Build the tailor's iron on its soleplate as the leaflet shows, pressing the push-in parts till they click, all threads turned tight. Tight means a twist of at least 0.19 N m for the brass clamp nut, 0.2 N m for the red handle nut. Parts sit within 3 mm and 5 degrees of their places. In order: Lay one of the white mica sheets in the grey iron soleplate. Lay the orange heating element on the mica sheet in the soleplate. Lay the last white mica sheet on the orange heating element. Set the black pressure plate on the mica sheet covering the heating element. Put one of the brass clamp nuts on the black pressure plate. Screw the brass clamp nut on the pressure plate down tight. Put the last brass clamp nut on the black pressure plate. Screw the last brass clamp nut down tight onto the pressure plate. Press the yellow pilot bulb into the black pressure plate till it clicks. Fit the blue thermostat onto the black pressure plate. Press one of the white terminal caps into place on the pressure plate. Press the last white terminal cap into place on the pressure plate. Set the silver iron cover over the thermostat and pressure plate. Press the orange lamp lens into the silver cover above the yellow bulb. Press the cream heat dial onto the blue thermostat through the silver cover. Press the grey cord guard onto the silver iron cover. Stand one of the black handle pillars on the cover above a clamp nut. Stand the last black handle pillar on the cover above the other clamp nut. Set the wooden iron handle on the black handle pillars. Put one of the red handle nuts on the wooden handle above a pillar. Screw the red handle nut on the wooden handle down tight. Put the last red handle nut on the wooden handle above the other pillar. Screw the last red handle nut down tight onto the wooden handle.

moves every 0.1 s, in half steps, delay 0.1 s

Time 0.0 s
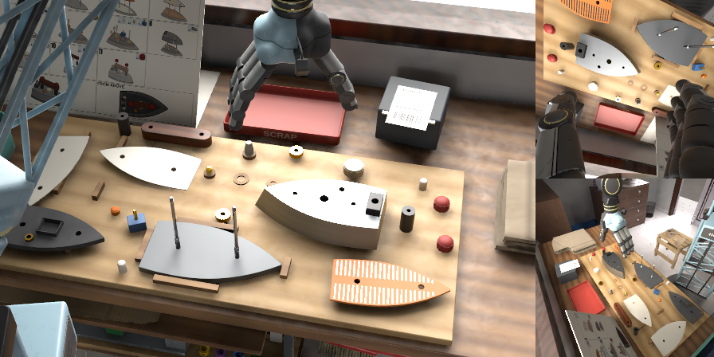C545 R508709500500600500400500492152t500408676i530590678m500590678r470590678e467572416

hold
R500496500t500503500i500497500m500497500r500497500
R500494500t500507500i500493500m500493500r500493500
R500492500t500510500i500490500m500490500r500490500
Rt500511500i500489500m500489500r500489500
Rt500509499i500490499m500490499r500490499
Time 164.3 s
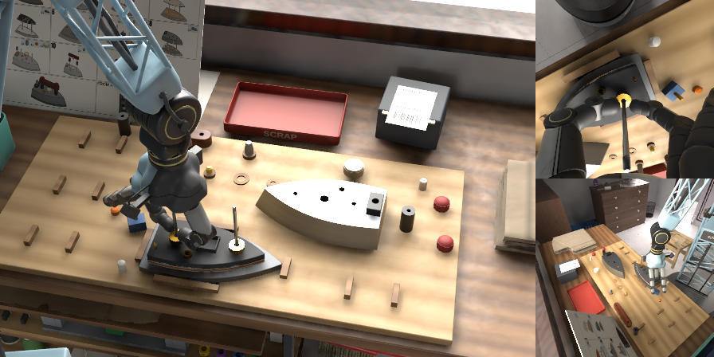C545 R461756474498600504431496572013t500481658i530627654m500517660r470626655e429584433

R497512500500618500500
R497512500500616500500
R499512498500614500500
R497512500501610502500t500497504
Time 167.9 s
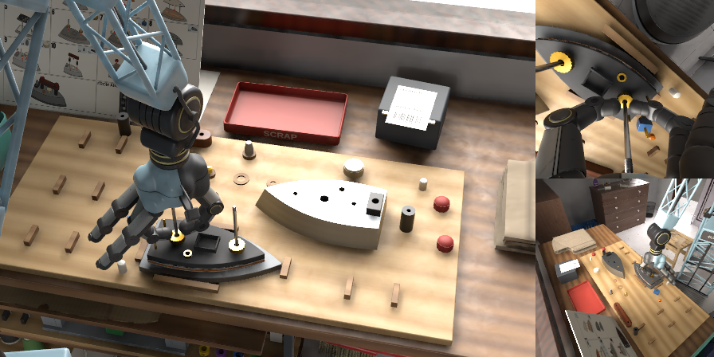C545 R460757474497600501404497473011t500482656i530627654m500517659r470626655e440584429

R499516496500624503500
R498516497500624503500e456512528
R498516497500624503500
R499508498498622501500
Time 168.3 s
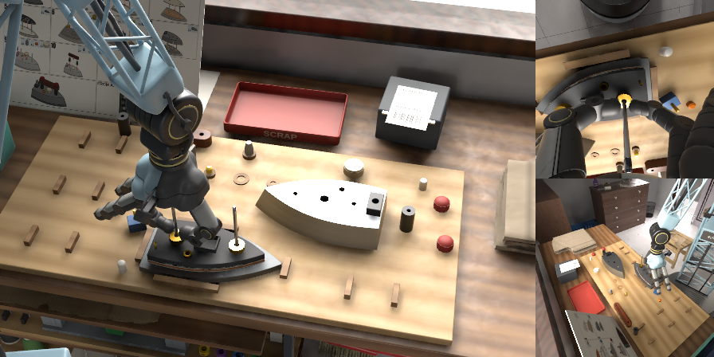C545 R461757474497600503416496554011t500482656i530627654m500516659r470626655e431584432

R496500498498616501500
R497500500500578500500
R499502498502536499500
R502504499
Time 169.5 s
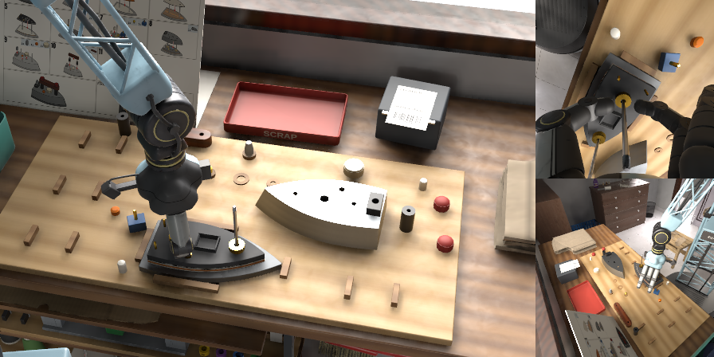C545 R461756474500600504476496597031t500471658i530622659m500525660r470625657e420585435

Rt500501501
Ri500504496
R500506500504500502500
R500510500507500502500
R502512499i500503497
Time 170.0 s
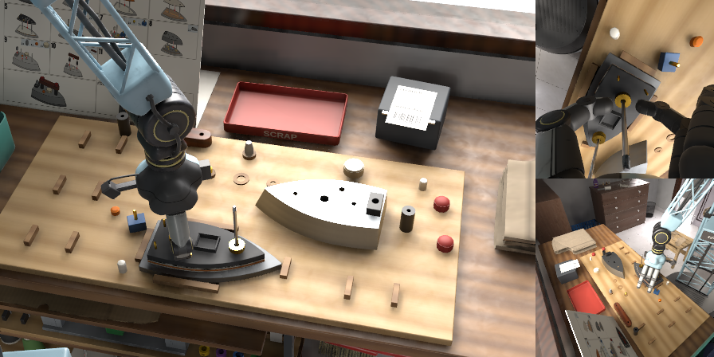C545 R460756474500600505476495597033t500470658i530622660m500527660r470624657e421585435

R498510501
R496508501i500503497
hold
hold
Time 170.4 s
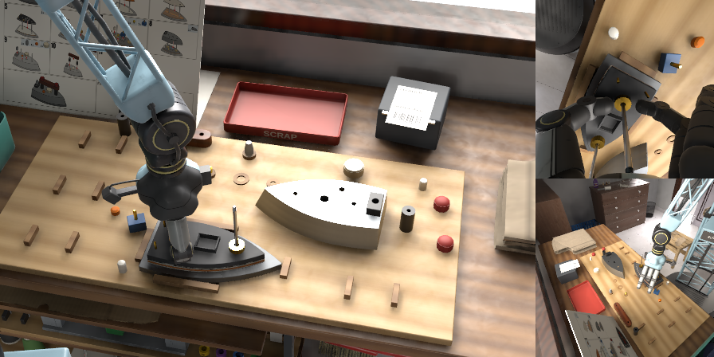C545 R460758474499600507476493597032t500471658i530621660m500527660r470624657e425585435

Ri500503497
hold
R501498502t500497501m500502500
R501486502i500503497
R500482500t500497501
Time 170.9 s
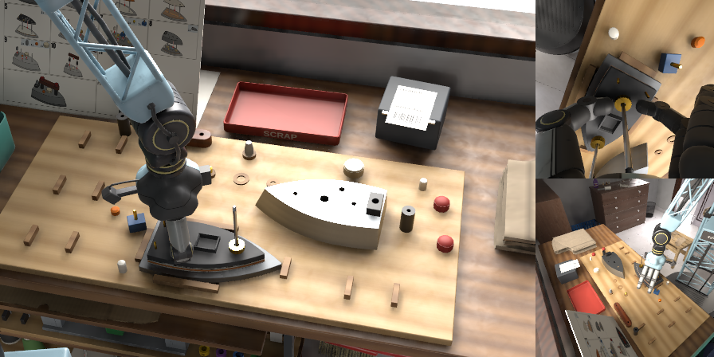C545 R460758474499600507476493597034t500471658i530620661m500527660r470624657e424585435

R499486498i500503497
Rt500500499i500503497
Rt500501500i500506494
hold
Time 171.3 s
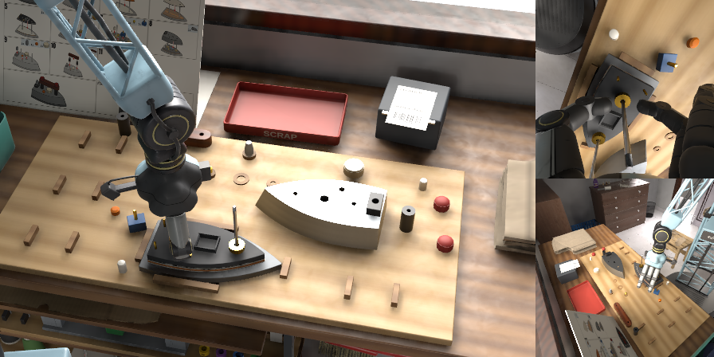C545 R460756474499600508476492597036t500469658i530618663m500529660r470624657e423584433

Ri500507494
R500504500
R500508500i500503497
R500512500i500503497e506508508
R501514502i500503497e507510510
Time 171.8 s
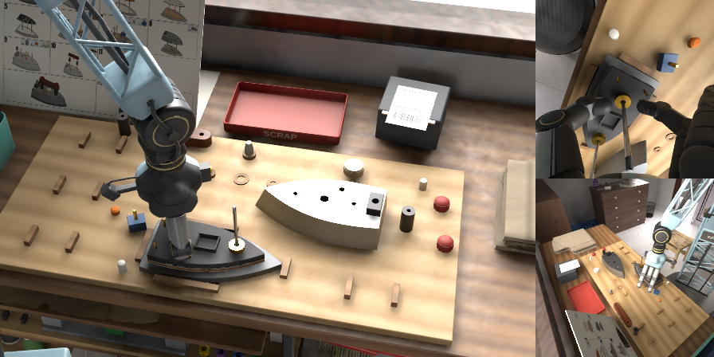C545 R460756474499600507476492597036t500470658i530623659m500529660r470624657e424584434

R500512500i500503497e506508508
Ri500505496e505504504
Rt500499500
Rt500498501
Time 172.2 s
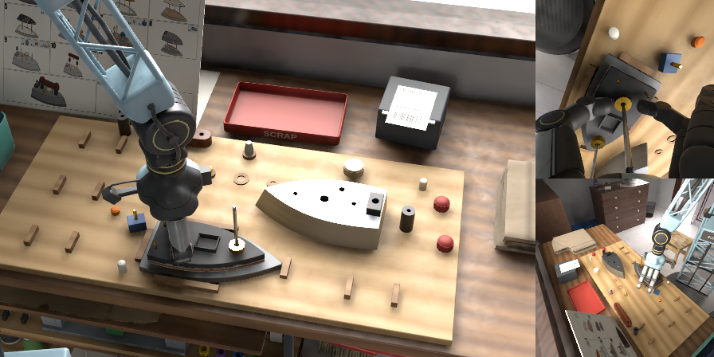C545 R460758474499600507476493597035t500470657i530621661m500529660r470624657e424585435

hold
R500502500t500496501m500502500
R500492500
R500482500t500496502m500501500
R500482500t500497501
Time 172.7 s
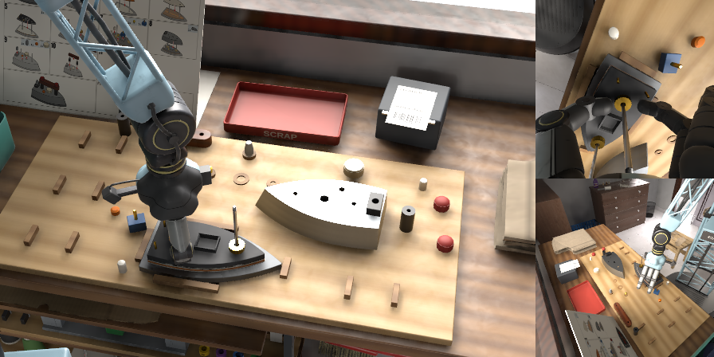C545 R460758474499600507476493597038t500469657i530623658m500530660r470624657e424585435

Rt500500501
Rt500501500
hold
hold
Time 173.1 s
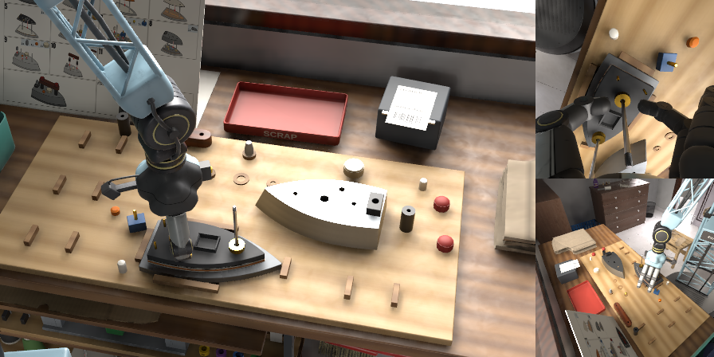C545 R460756474499600507476492597040t500467658i530624658m500530660r470624657e423584433

R500502500
R500506500
R500512500
R500514500
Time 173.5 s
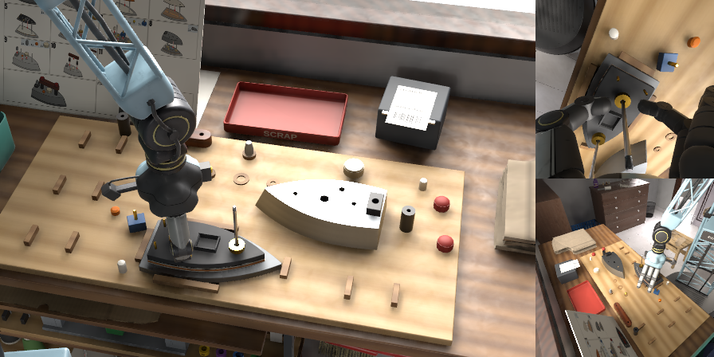C545 R460756474499600507476492597039t500468658i530624658m500530660r470624657e424584433

R500514500
hold
R498506501501500502500
R498506501
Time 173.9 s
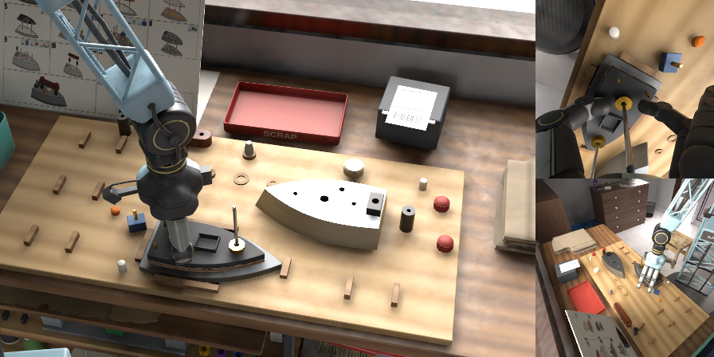C545 R461758474499600507476493597038t500468657i530624658m500530660r470624657e424585435

Rt500499501
hold
Rt500502501i500501499m500496500
Rt500504501m500495500
Rm500495500
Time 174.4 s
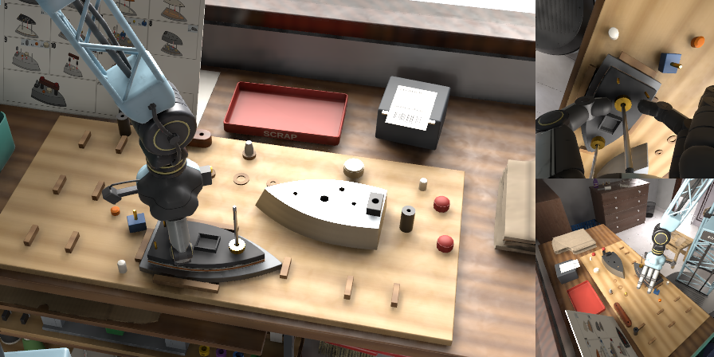C545 R460758474499600507476493597037t500469657i530623658m500529660r470624657e425585435

Rt500503501m500495500
Rt500502501m500495500
Rt500502501m500495500
Rt500503500m500495500
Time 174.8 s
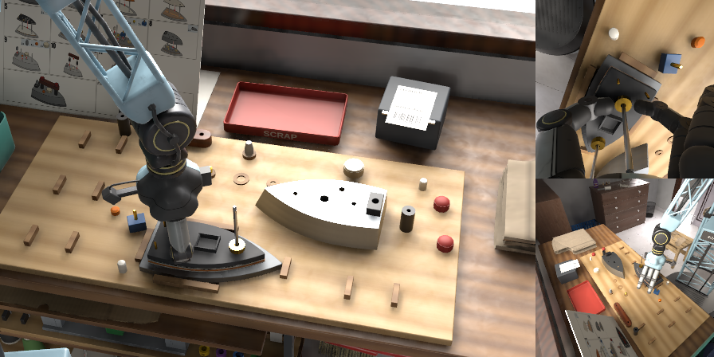C545 R460758474499600507476493597027t500473657i530623659m500523660r470624657e425585435

Rt500499500m500495500
Rt500498500m500498500
Rt500506497i500500499m500489494r500497502
Rt500514494i500497503m500479487r500494505
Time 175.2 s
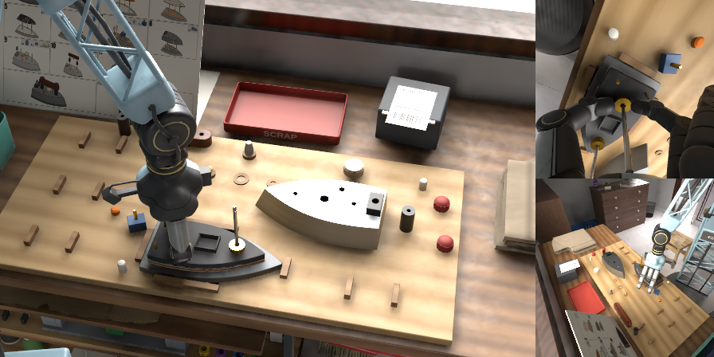C545 R460758474499600508476492597023t500473657i530623659m500519660r470624657e425585435

Rt500520490i500493505m500471480r500493506
Ri500493506m500473482r500492506
Rt500520490i500492506m500471481r500492506
Ri500492505m500470481r500492506
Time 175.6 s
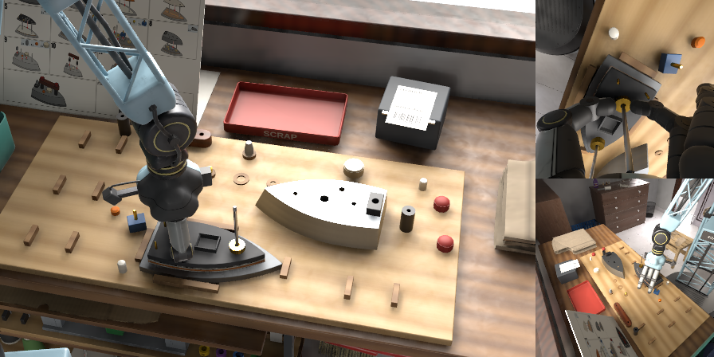C545 R460759474498600508476492597019t500475657i530615665m500518659r470616664e426585435

Ri500492505r500492505
Ri500493504r500492505
R501502502500502500500i500492505r500492505
R501504502500508500500t500520489i500493504r500492505e492504506
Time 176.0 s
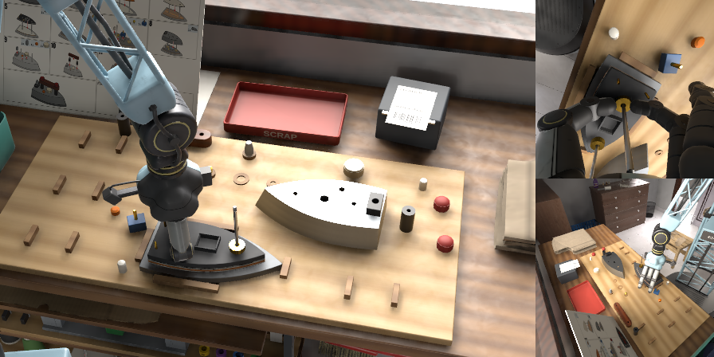C545 R460758474498600508476492597019t500475657i530606671m500518660r470606670e426585435

R501506502500516500500i500494503r500492504e489506508
R501506502502528499500
R501506502500538500500i500497501
R501506502500548500500i500497501r500497501
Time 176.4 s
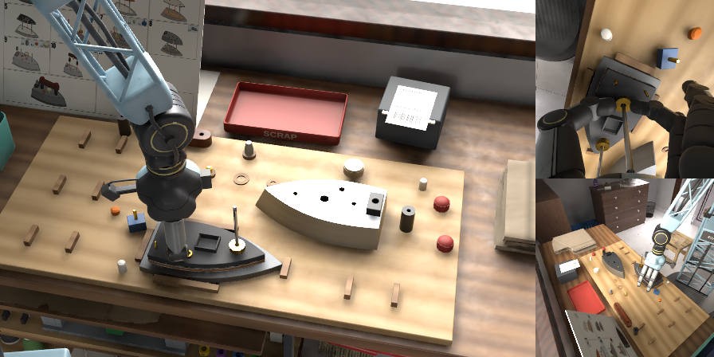C545 R460758474500600508489492599019t500475657i530599675m500518660r470598675e423586435

R501506502500552500500
R503506500500552500500i500497501
R503506500500546500500e468512517
R503506500500536500500
